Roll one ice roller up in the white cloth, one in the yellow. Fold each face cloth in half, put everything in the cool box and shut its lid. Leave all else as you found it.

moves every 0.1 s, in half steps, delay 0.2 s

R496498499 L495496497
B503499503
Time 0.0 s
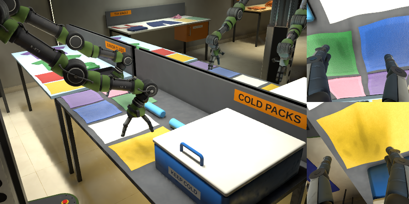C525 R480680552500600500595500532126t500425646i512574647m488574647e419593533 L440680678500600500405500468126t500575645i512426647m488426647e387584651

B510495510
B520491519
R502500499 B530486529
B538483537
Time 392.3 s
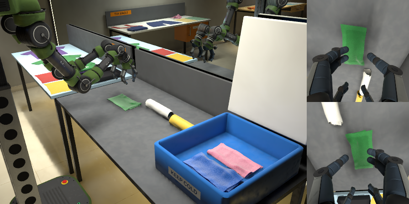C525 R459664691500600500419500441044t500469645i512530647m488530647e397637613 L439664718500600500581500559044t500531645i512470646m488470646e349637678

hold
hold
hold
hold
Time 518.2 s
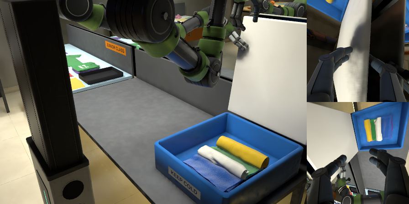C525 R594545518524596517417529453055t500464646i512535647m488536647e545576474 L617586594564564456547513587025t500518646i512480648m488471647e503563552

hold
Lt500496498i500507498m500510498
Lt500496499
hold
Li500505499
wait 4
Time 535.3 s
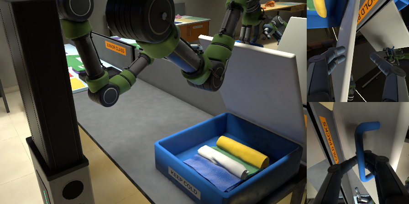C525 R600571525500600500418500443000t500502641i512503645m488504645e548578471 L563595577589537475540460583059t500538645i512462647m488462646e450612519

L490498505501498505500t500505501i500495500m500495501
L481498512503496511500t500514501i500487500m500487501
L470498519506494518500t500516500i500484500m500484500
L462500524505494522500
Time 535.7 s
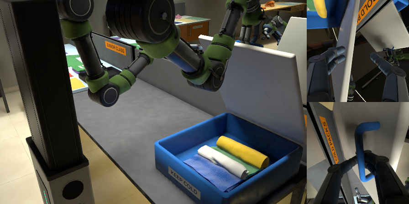C525 R600571525500600500418500443000t500502641i512503645m488504645e548578471 L563595578589539476540460583063t500541646i512460647m488460647e450612519

L458500523508492526500m500494499
R498500496 L456500522507492527500
R489504491504500498500 L454502519507490530500
R478508482506500494500 L454504514508490533500
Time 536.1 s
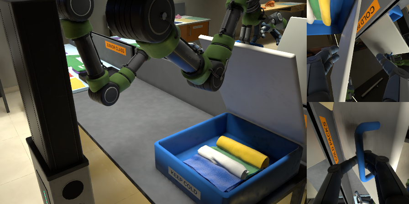C525 R600571525500600500418500443000t500502641i512503645m488504645e548578471 L557596582584550480542463583091t500554645i512446647m488446647e450612520

R466514475507500492500 L454506507510490534500
R459516471506500490500 L452508501509490536500
R456520469507500488500 L450510498509490536500
R454524465507500488500 L448512494510488537500
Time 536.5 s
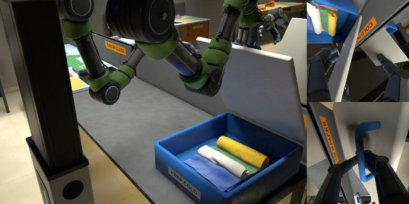C525 R597572523503600502418504443000t500502641i512503645m488504645e545582469 L550597585575564487543466584092t500555645i512446647m488446646e451612521

R450528463509500489500 L446516493509488538500
R448530462509500489500 L443520489509488538500
R445534460509500489500 L443522486509490538500
R445538460508500486500 L443524482510490537500
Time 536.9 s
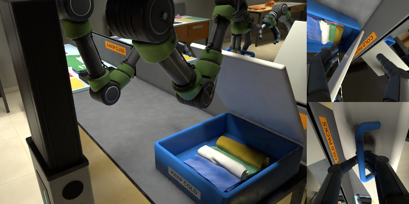C525 R590577518510599507418512443000t500502641i512503645m488504645e539591463 L541600584561579495544471585092t500555645i512446647m488446646e451612521

R443542458508500486500 L444526480509490536500
R442544457508498486500 L445526478510490534500
R440548456509498489500 L449528476508490533500
R440552456508500491500 L450528474508490533500
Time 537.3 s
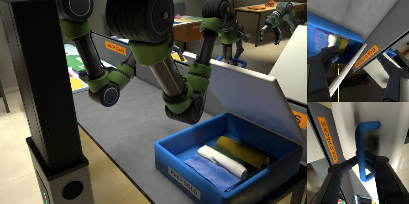C525 R581583512517598512420521444000t500502641i512503645m488504645e529600455 L532604582545589503545475586092t500555645i512446647m488446646e451612519

R440554456508500491500 L454528472507492530500
R442556457505500491500 L456526473507492527500
R441560459505500491500 L460524473506492525500
R443562458504500493500 L465520476506494520500
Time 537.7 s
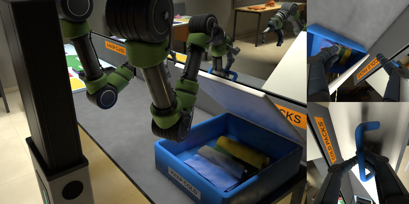C525 R572591505523596517421528445000t500502641i512504645m488504645e518609442 L524609579528596508544479587092t500555645i512446647m488446646e449613515

R442566460 L475514483503496514500
R447566461
R447570463
R449570464
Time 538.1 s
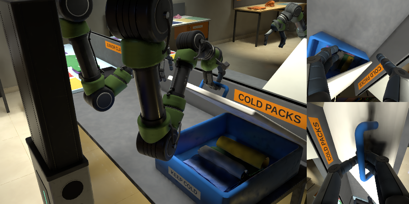C525 R563602499526595519423532446000t500502641i512504645m488504645e506614426 L519613575518598512544481588092t500555645i512446647m488446646e446614512

R451574465500500500500
R453574466
R456574469
R458574470
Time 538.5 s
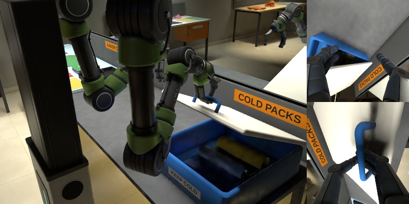C525 R556614494527595519423533446000t500502641i512503645m488504645e498615411 L518613575517598512544482588092t500555645i512446647m488446646e446614512

R461574472499500502500
R463574475498500503500
R465572476497500505500
R469570479497500505500
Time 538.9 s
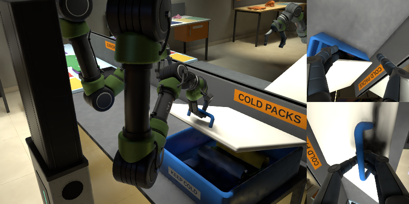C525 R550626490526595519422532446000t500502641i512503645m488503645e493613397 L518613575517598512544482588092t500555645i512446647m488446646e446614512

R470568480496500507500
R474566482
R475564483496500507500
R479560485
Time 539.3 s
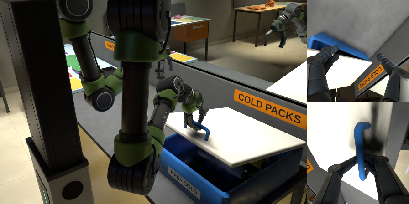C525 R545638487524596517422529445000t500501641i512503645m488503645e491611389 L519613575517598512544482588092t500555645i512446647m488446646e446614512

R481556486497500505500
R481552489497500505500
R483548490
R486540492498500503500
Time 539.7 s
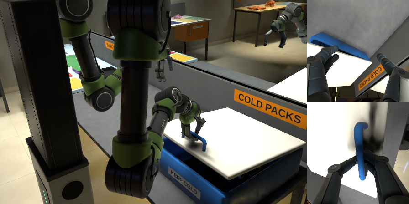C525 R543648485521597515421526445000t500501641i512503645m488503645e490610385 L519613575517598512544482588092t500555645i512446647m488446646e446614512

R491528492
R491512495
hold
hold
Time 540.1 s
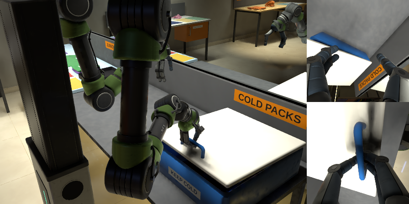C525 R541655484519597514421524444000t500501641i512503645m488503645e490610384 L519613575517598512544482588092t500555645i512446647m488446646e446614512

hold
hold
hold
hold
L496498500
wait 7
R495498497
R495502497
R495506497499500502500
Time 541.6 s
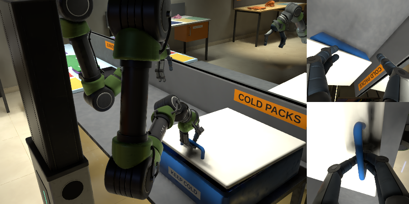C525 R541655484519597514421524444000t500501641i512503645m488503645e490609383 L518613576517598512544482588092t500555645i512446647m488446646e446614512

R495510497
R495510497
R495512497 L497500498
R495510497
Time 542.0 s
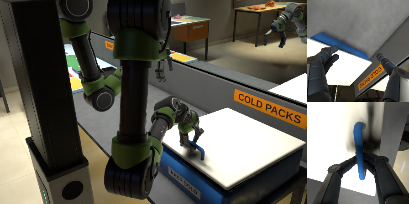C525 R541657484518597514421523444000t500501641i512503645m488503645e490609383 L518613575517598512544482588092t500555645i512446647m488446646e446614512

R495512497
R495510497497500501500 L497498498
R495510497
R497508498
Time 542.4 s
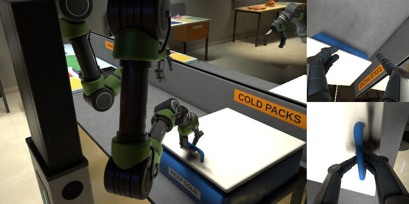C525 R540659483518597514420523444000t500501641i512503645m488503645e490609383 L518613575517598512544482588092t500555645i512446647m488446646e446614512

R497508498
R497506498
R497506498
R497506498
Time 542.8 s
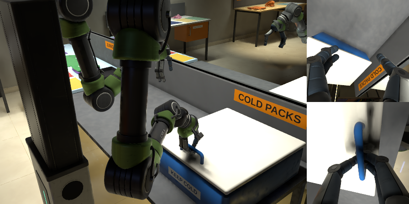C525 R540661483518598513420522444000t500501641i512503645m488503645e490610384 L518613575517598512544482588092t500555645i512446647m488446646e446614512

R497506498
R497506498
R497504498
R497504498499500502500
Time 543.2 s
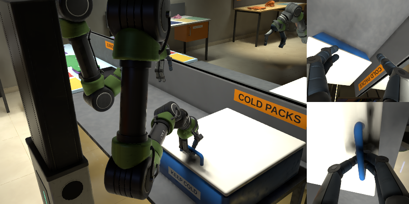C525 R540663483518598513420522444000t500501641i512503645m488503645e490609383 L518613575517598512544482588092t500555645i512446647m488446646e446614512

R497504498
R497506498
R498506499
R498508499
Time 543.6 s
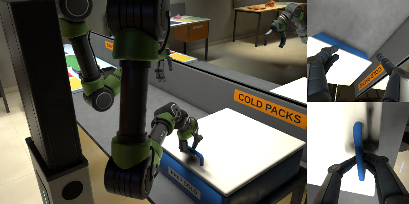C525 R540664483517598512420521443000t500501641i512503644m488503645e490610384 L518613575517598512544482588092t500555645i512446647m488446646e446614512

R498506499
R499506497
hold
hold
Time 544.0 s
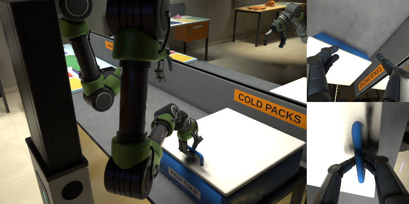C525 R540665483517598512420521443000t500502641i512503644m488503645e490610384 L518613575517598512544482588092t500555645i512446647m488446646e446614512

R498500499t500511494i500489495m500490495
Rt500505497i500494497m500495497
Rt500499501i500499500m500500499
Rt500495502i500503501m500503501
Rt500485504i500512503m500512503
R497498498t500468506i500528504m500531505
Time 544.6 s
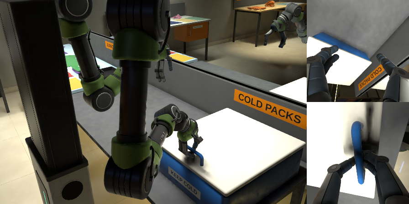C525 R540666483517598512420521443000t500500642i512504645m488505645e490610384 L518613575517598512544482588092t500555645i512446647m488446646e446614512

R497496498t500449503i500542502m500544502
Rt500459501i500545500m500540501
R496504495t500472497i500541497m500536498
R495508492i500535495m500535495
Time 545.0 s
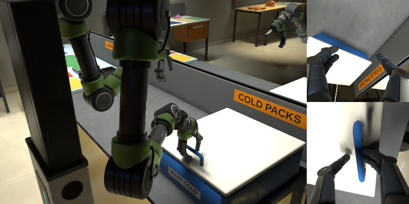C525 R540664483517598513420522443047t500463648i512527648m488527648e490610384 L518613575517598512544482588092t500555645i512446647m488446646e446614512

R495508492i500530494m500531494
Ri500525495m500526495
Ri500502500m500504499
R497496498i500489503m500490503
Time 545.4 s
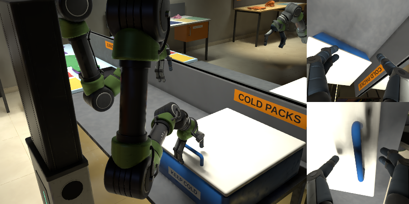C525 R539665483516598512420520443102t500444645i512564644m488563644e490610384 L518613575517598512544482588092t500555645i512446647m488446646e446614512

R497494498i500486504m500486504
R497492498t500501500i500490502m500489502
R497484498i500495501m500494501
R493474496500502500500
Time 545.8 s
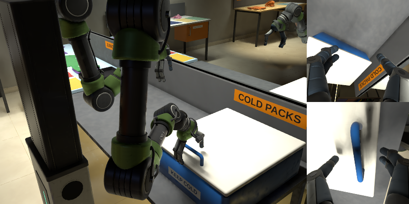C525 R539664482517598512420521443097t500444645i512558646m488558646e490609383 L518613575517598512544482588092t500555645i512446647m488446646e446614512

R491462495
R492456493
R494448494500504500500
R497444493501504503500
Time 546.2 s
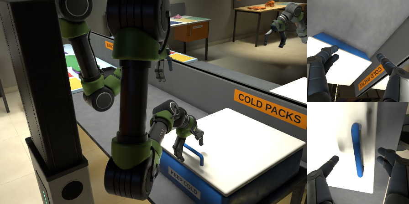C525 R539660482517598512420521444093t500445645i512555647m488554647e490609383 L518613575517598512544482588092t500555645i512446647m488446646e446614512

R502440492501506503500
R507436488502508501500
R516434482502510501500
R522432476502512501500
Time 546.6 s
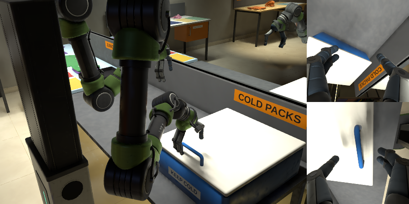C525 R539652481516598512418520446093t500445645i512555647m488554647e490609382 L518613575517598512544482588092t500555645i512446647m488446646e446614512

R528434470502514501500
R533438469502514501500
R536442468502514501500
R539444467502514501500
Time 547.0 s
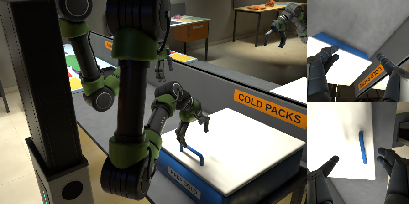C525 R542641477517598512415521452093t500445645i512555647m488554647e488609383 L518613575517598512544482588092t500555645i512446647m488446646e446614512

R540446468502514501500
R543448468502516501500
R546452467502516501500
R550454467502516501500
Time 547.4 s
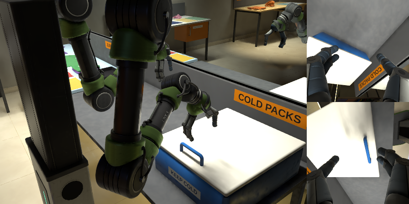C525 R549632473517598512411520459093t500445645i512555647m488554647e485610386 L518613575517598512544482588092t500555645i512446647m488446646e446614512

R552458468502514501500
R554460469502514501500
R554464469502514501500
R553468471502514501500
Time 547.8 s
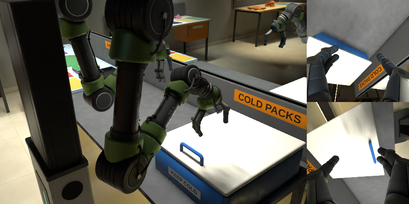C525 R557625468516598512408520467093t500445645i512555647m488554647e484611392 L518613575517598512544482588092t500555645i512446647m488446646e446614512

R550472472502512501500
R549476474502512501500
R543480475502510501500
R540484477503510499500
